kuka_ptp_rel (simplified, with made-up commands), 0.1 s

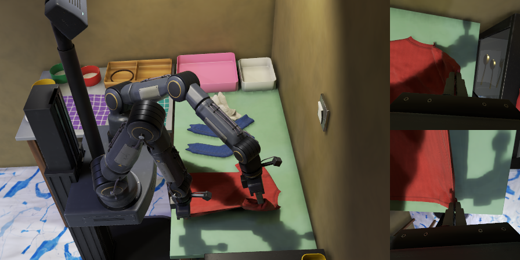R joints -11 30 -25 138 11 13 -22, 294 -202 70, 1 18 -98, 1 -98 -18, 3. L joints -39 74 3 49 -24 56 51, 561 -211 149, 22 -15 -96, -1 -99 15, 3. Torso joints 536. Base. Camera 391 -1149 1368, -3 73 -68, 100 -2 -6

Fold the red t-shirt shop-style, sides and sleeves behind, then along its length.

R: PTP_REL {A1 5.11, A2 0.10, A3 2.66, A4 -0.58, A5 0.14, A6 0.02, A7 -2.85}
R: GRIP(1.9)
L: PTP_REL {A1 -0.36, A2 1.13, A3 0.11, A4 -0.79, A5 0.14, A6 -1.24, A7 0.54}
L: GRIP(4.2)
